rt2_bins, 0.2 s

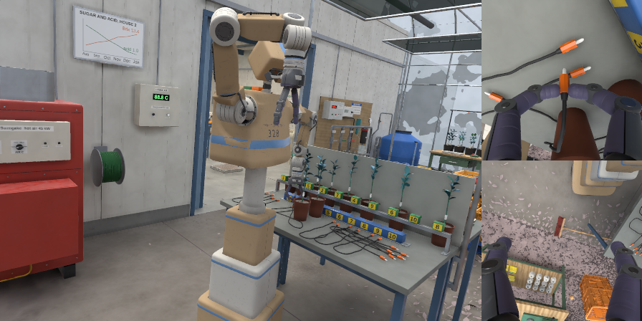R 276 -363 582, 0 0 -100, 0 100 0, 126, tips 0 -74 146, 0 74 147. L 13 516 61, 5 -14 -99, 85 52 -3, 7, tips 0 15 130, 0 -8 132. Base. Camera 647 -1255 625, -49 85 -18, 85 52 9

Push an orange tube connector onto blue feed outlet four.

0 127 128 128 128 128 128 0 128 128 128 128 128 128 160 155 140 99 113 148 255 128 128 128 128 128 128 128 128 128
